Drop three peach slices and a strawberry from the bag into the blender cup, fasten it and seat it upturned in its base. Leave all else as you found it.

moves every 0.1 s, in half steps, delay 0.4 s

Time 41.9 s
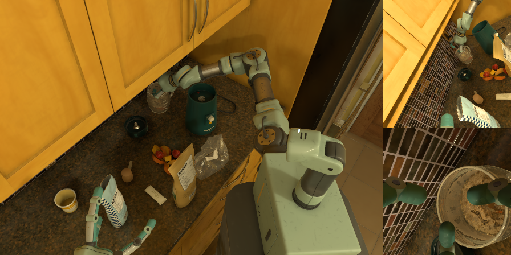C552 R463761519441565548551576459045t500469633i526515632m474515632e565699484 L461672324521507598596520478142t500582647i571459647m429459647e490723253

R510470492
R515448481e520492501
R520444456499500496500e518494501
R523458426499502489500
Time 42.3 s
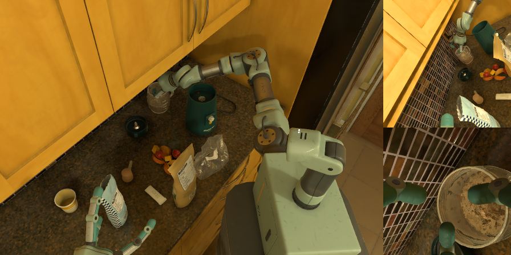C552 R463761519441565548551576459046t500469633i527516633m473515633e565699484 L461672323521507598596520478142t500582647i571459647m429459647e490723253

R518490397496504483500
R515520378495504478500
R509540368494506474500
R512548367491506473500
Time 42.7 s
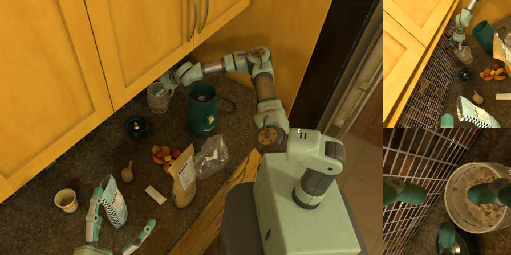C552 R465754515442566548551576459046t500469633i527516633m473515633e568697484 L461672324521507598596520478142t500582647i571459647m429459647e490723253

R512546365487506470500
R516544366483506469500
R517542364479506468500
R519540364478508465500
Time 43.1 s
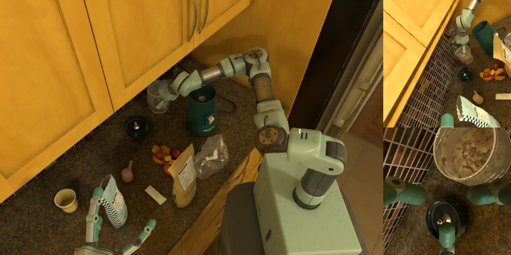C552 R467757497451573547559568456046t500469633i527516633m473515633e565699484 L461672323521507598596520478142t500582647i571459647m429459647e490723252

R521540365476506465500
R523540365475506462500
R524540366475504460500e409534468
R528542367475502460500
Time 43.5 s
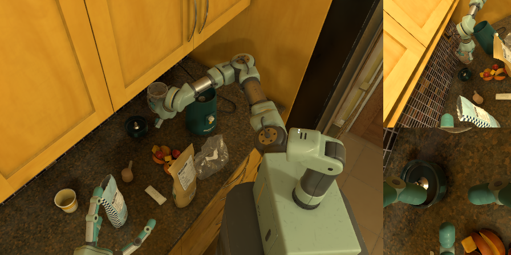C552 R469766475466585541567553447046t500469633i527516633m473515633e553705483 L461672324521507598596520478142t500582647i571459647m429459647e490723253

R530540369475500460500
R531540374475500460500
R528534392478500465500
R523528413483500471500
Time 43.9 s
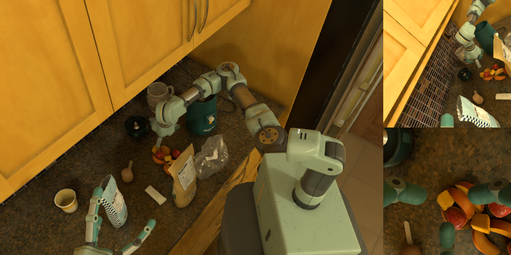C552 R472772456482594531573533440046t500469633i527516633m473515633e540711480 L461672323521507598596520478142t500582647i571459647m429459647e490723253

R516516446
hold
R505500489
hold
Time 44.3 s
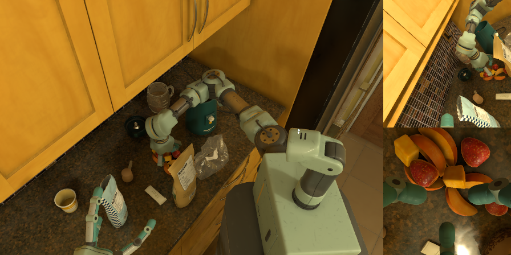C552 R477780434505599516577507437046t500469633i527516633m473515633e527716474 L461672323521507598596520478142t500582647i571459647m429459647e490723253

hold
hold
hold
hold
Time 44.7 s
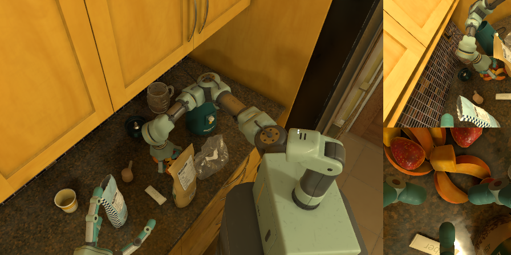C552 R478781429510599513578500437046t500469633i527516633m473515633e522717471 L461672323521507598596520478142t500582647i571459647m429459647e490723253

hold
hold
hold
hold
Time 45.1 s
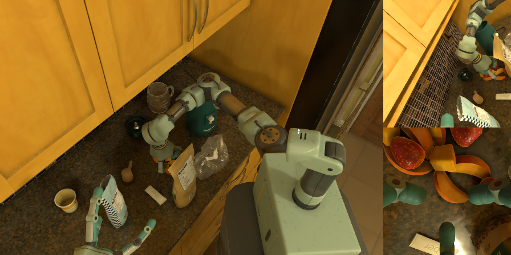C552 R478782429510599513577500437046t500469633i527516633m473515633e522717471 L461672323521507598596520478142t500582647i571459647m429459647e490723253

hold
hold
hold
hold
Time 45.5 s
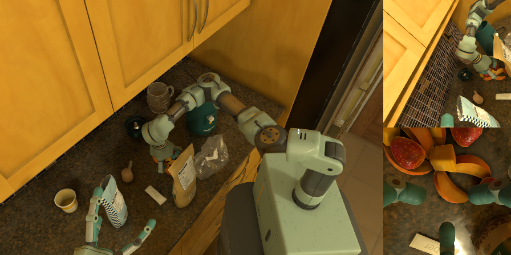C552 R478782429510599513578500437046t500469633i527516633m473515633e522717471 L461672323521507598596520478142t500582647i571459647m429459647e490723253

hold
hold
hold
hold
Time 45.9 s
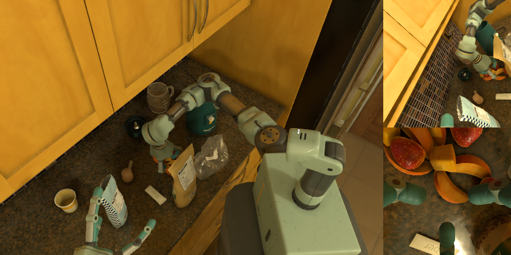C552 R478782429510599513577500437046t500469633i527516633m473515633e522717471 L461672323521507598596520478142t500582647i571459647m429459647e490723253

hold
hold
hold
hold
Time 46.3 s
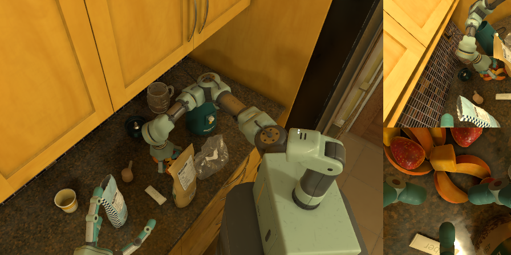C552 R478781429510599513577500437046t500469633i527516633m473515633e522717471 L461672323521507598596520478142t500582647i571459647m429459647e490723253

hold
hold
hold
hold
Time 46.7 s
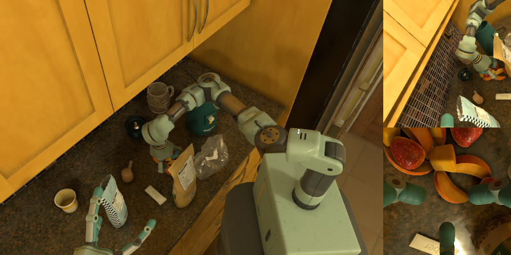C552 R478781429510599513577500437046t500469633i527516633m473515633e522717471 L461672323521507598596520478142t500582647i571459647m429459647e490723253

hold
hold
hold
hold
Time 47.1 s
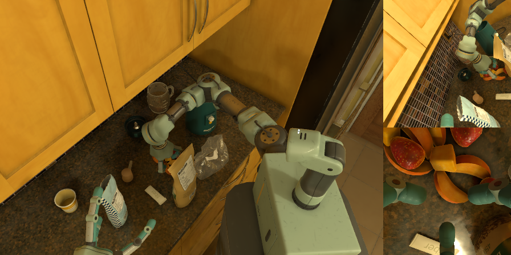C552 R478781429510599513577500437046t500469633i527516633m473515633e522717471 L461672323521507598596520478142t500582647i571459647m429459647e490723253

hold
hold
hold
hold
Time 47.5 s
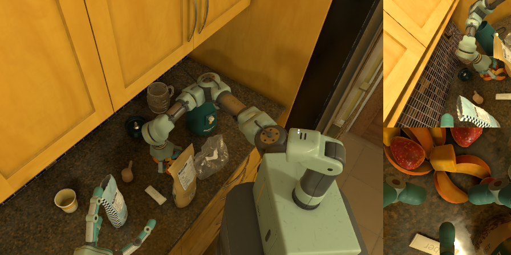C552 R478781429510599513577500437046t500469633i527516633m473515633e522717471 L461672323521507598596520478142t500582647i571459647m429459647e490723253

hold
hold
hold
hold
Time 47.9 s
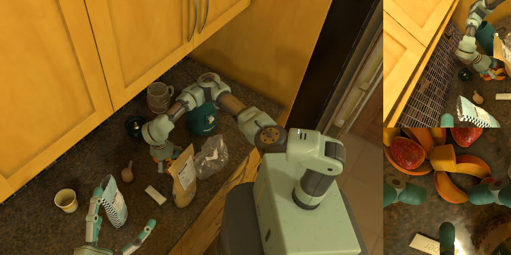C552 R478781429510599513577500437046t500469633i527516633m473515633e522717471 L461672323521507598596520478142t500582647i571459647m429459647e490723253

R502518492500494500500t500503500i497498500m502499500
R501538488502490501500t500502499i495497498m505497498
R502554484502488501500t500501500i498499500m502499500
R502556484503488503500t500501500
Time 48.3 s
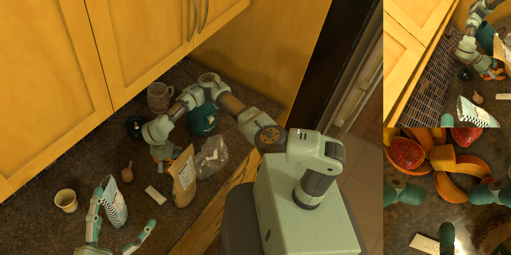C552 R478781429510599513577500437046t500469633i527516633m473515633e522717471 L461672323521507598596520478142t500582647i571459647m429459647e490723253

R501548488501490502500
R502540492
R501532496
R503530497
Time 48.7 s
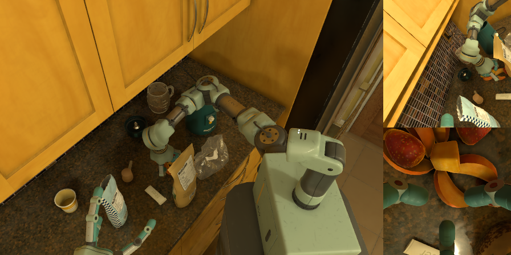C552 R478786428510599514580501440040t500471632i523514632m476514632e522720470 L461672323521507598596520478142t500582647i571459647m429459647e490723253

R502520499
hold
hold
hold
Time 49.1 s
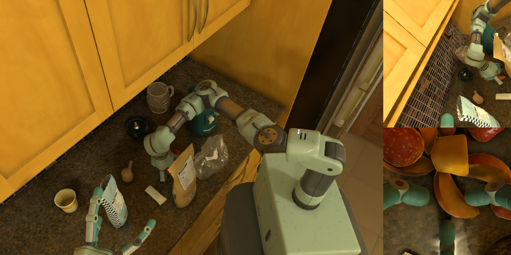C552 R478794427508598515582502443040t500472632i524514633m476514633e521725468 L461672323521507598596520478142t500582647i571459647m429459647e490723253

hold
hold
hold
Rt500505500i496497500m504497500
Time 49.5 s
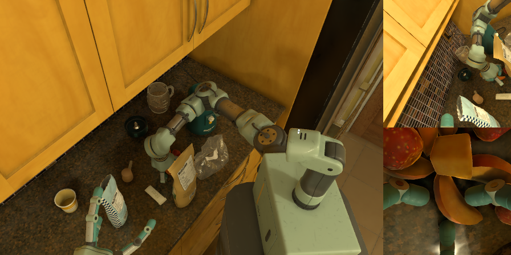C552 R478797427508599515583502444040t500472632i524514633m476514632e521726468 L461672323521507598596520478142t500582647i571459647m429459647e490723253

hold
Rt500504500i495497500m504498500
Rt500503500i498499500m504498500
Rt500498500i500500499m504498500
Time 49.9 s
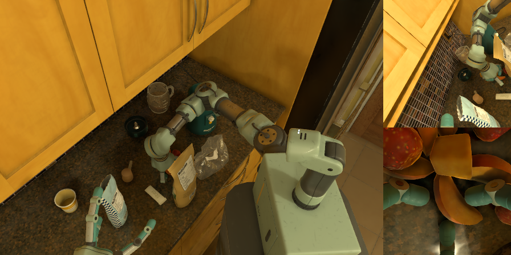C552 R478797427508599515582502443040t500472632i524514633m476514632e521726468 L461672323521507598596520478142t500582647i571459647m429459647e490723253

Rm504498500
Rt500500499i497498498m502499498
Rt500504498i493496497m504498497
Rt500506498i491495496m506497496
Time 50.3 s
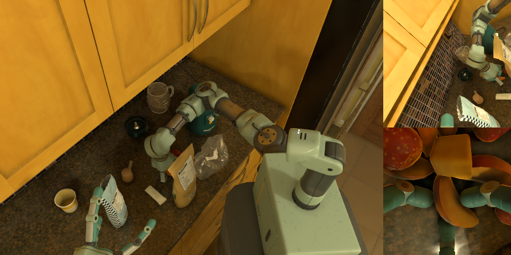C552 R478797427508599515582502443030t500477633i520512633m481511633e521726468 L461672323521507598596520478142t500582647i571459647m429459647e490723253

hold
hold
Rm504499498
hold
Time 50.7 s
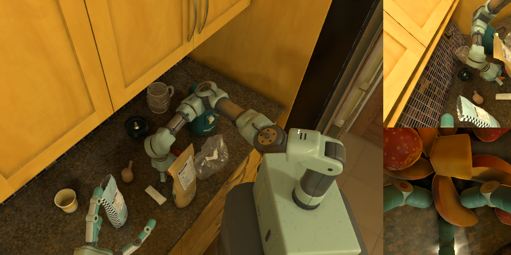C552 R478797427508599515582502443029t500476632i520512632m483509631e521726468 L461672323521507598596520478142t500582647i571459647m429459647e490723253

Ri491496495
Rm504500499
hold
hold
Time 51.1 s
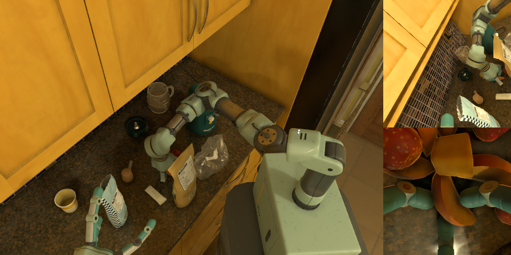C552 R478797427508599515582502443026t500478632i520511633m484507630e521726468 L461672323521507598596520478142t500582647i571459647m429459647e490723253

hold
hold
hold
hold
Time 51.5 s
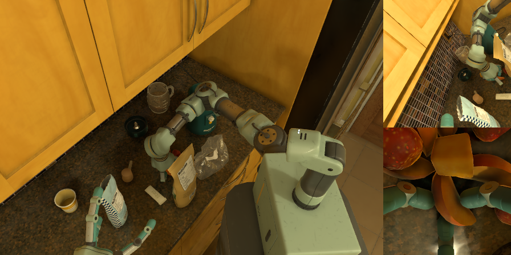C552 R478797427508599515582502443025t500479632i520512633m484507630e521726468 L461672323521507598596520478142t500582647i571459647m429459647e490723253

hold
hold
hold
hold
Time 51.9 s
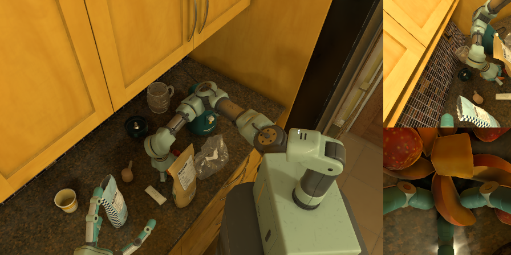C552 R478797427508599515582502443025t500479632i520512633m484507630e521726468 L461672323521507598596520478142t500582647i571459647m429459647e490723253

hold
hold
R508484494
R513470489
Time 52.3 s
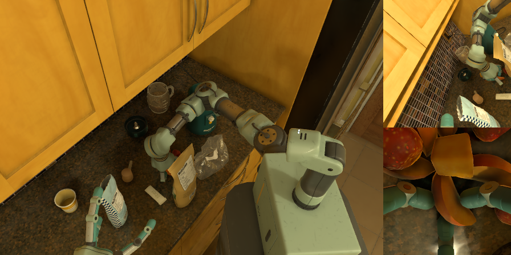C552 R478797427508599515582502443025t500479632i520512633m484507630e521726468 L461672323521507598596520478142t500582647i571459647m429459647e490723253

R513450491502500501500
R507436496504500501500i495496497m504501499
R501418504510502503500
R496408514517504505500
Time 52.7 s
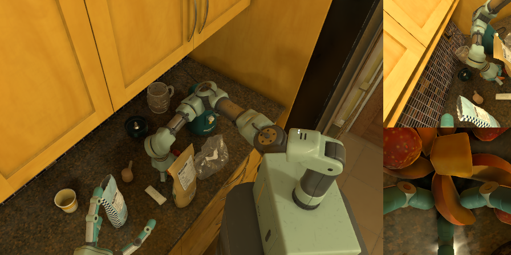C552 R478796427508599515582502443025t500479632i519512633m484507630e521726468 L461672323521507598596520478142t500582647i571459647m429459647e490723253

R491408541528508513500
R486414571533510523500t500502498
R480432602533510531500m504500498
R477450622532510537500
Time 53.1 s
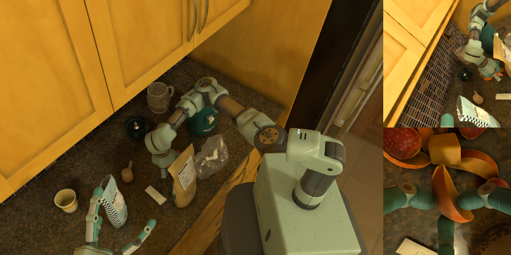C552 R479786426508598518582504443023t500479631i518511632m485507631e521721469 L461672323521507598596520478142t500582647i571459647m429459647e490723253

R474464634529510539500t500502499
R475468638529510541500
R473470638529510541500
R473468638528508542500
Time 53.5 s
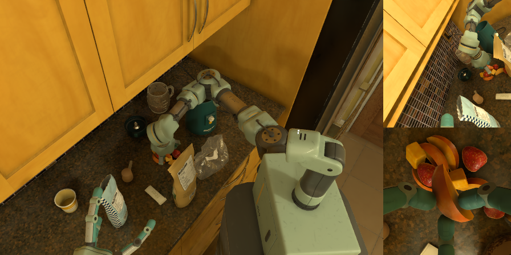C552 R476773438497594534578523441023t500479631i518511632m485508631e522713472 L461672323521507598596520478142t500582647i571459647m429459647e490723253

R473468638527508540500
R475464638523506539500
R479460637520506536500
R481456638515504531500
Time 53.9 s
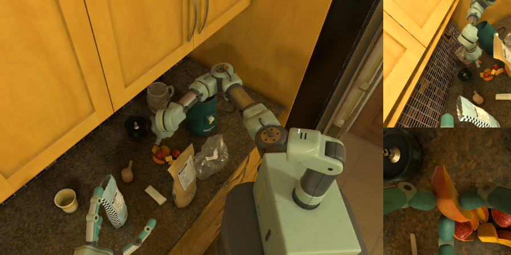C552 R471769461480585549566548443023t500479631i518511632m485508631e534711478 L461672324521507598596520478142t500582647i571459647m429459647e490723253

R485454639509504527500
R487450637504502524500
R491452630501502521500
R492456618500500516500
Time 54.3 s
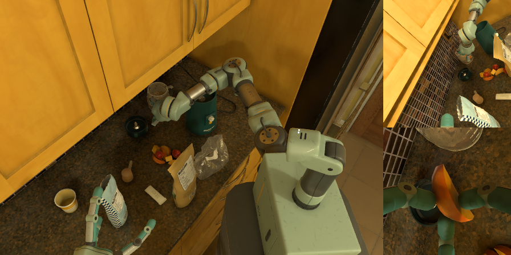C552 R467763483466573559552567447023t500479631i518511632m485508631e546708482 L461672323521507598596520478142t500582647i571459647m429459647e490723253

R492480593501500513500
R493504568
R491528541m504499497
R492538525
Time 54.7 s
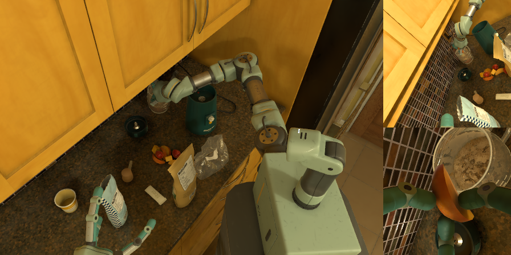C552 R465756505459567562543574448023t500479631i518511632m485508631e556703484 L461672324521507598596520478142t500582647i571459647m429459647e490723253

R495532511499500502500
hold
hold
hold
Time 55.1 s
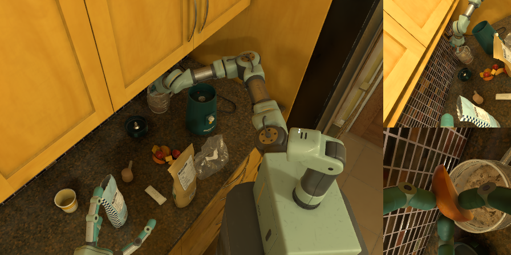C552 R463757517456565562540576449023t500479631i518511632m485507630e558702484 L461672324521507598596520478142t500582647i571459647m429459647e490723252

hold
hold
Rm504500499
hold
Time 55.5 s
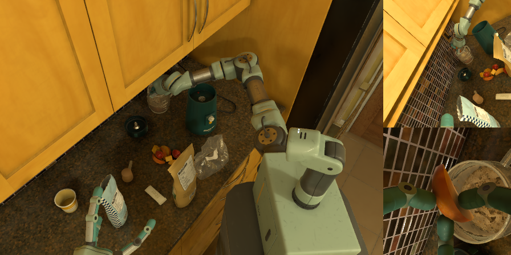C552 R462761518456565562539576448023t500479631i518511632m485507630e557703484 L461672324521507598596520478142t500582647i571459647m429459647e490723252

hold
hold
hold
Rm504500498
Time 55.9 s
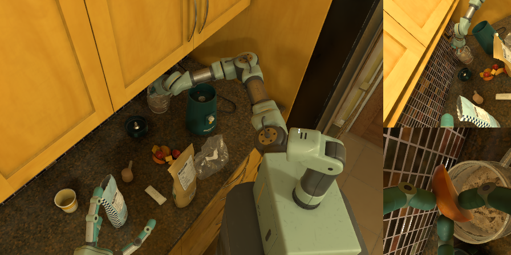C552 R463761518456565562539576448023t500479631i518510632m485507630e557703484 L461672323521507598596520478142t500582647i571459647m429459647e490723252

hold
hold
Rt500501500
hold
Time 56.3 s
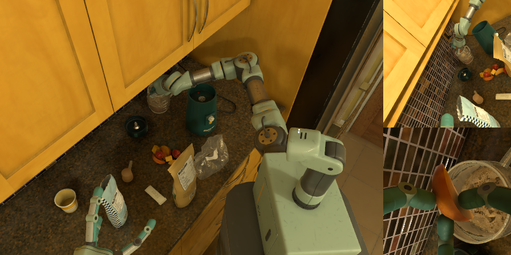C552 R462761518456565562539576448023t500479631i518510632m485507630e557703484 L461672323521507598596520478142t500582647i571459647m429459647e490723252

hold
hold
Rt500502499
hold
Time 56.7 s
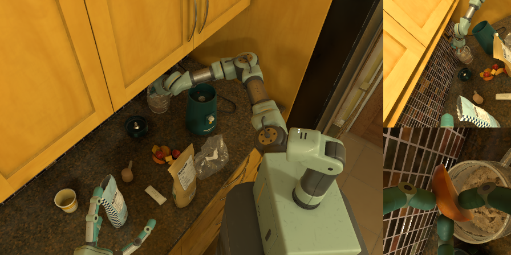C552 R462761518456565562539576448023t500479631i518510632m485507630e557703484 L461672324521507598596520478142t500582647i571459647m429459647e490723252

hold
hold
hold
hold
